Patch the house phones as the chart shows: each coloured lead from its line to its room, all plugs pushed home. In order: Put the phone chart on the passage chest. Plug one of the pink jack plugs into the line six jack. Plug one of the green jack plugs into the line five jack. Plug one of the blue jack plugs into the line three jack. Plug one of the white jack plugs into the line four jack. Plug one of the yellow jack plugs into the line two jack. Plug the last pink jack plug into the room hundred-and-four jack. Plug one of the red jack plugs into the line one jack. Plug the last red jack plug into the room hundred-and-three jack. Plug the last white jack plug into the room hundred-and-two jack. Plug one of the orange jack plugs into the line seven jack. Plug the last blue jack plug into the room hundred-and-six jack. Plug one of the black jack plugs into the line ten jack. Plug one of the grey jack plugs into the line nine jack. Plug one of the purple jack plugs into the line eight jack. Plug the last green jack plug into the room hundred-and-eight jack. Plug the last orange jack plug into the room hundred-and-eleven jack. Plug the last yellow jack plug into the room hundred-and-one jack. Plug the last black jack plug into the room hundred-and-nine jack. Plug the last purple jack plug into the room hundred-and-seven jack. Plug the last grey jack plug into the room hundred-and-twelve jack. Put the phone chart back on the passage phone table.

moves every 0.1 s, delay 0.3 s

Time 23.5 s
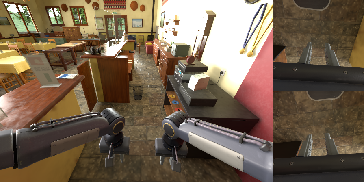C531 R531627308500600500400500507029e573541247 L479627310500600500400500506028e426542259 E504531

B552502501
B546501500
B542501500
B538501500
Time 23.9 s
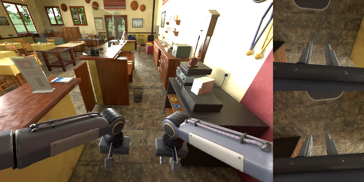C531 R531627307500600500400500506029e573541247 L479627310500600500400500506028e426542259 E504531

B532501501
B528501501
B524501500
B519500500
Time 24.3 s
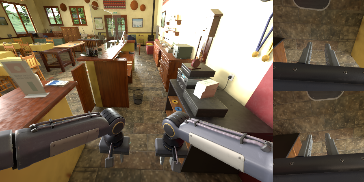C531 R531627307500600500400500506029e573541247 L479627310500600500400500506028e426542258 E504531

B514500500
B509500500
hold
B503500500
